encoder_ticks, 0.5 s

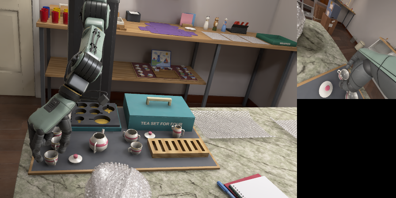R joints 12 40 42 -32 -60 61, 763 -233 46, 0 0 -100, 47 -88 0, 29, tips 19 22 149, 20 89 150, 8 53 90, -13 48 80. Torso joints 694. Base. Camera 1435 -238 557, -84 34 -43, 31 94 14
2188,2504,2521,1683,1365,2737,29,19,22,149,20,89,150,8,53,90,-13,48,80,694,0,0,2048

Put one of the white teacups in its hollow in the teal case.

2188,2504,2522,1684,1365,2737,18,20,30,149,20,81,150,7,53,89,-13,48,80,694,0,0,2048
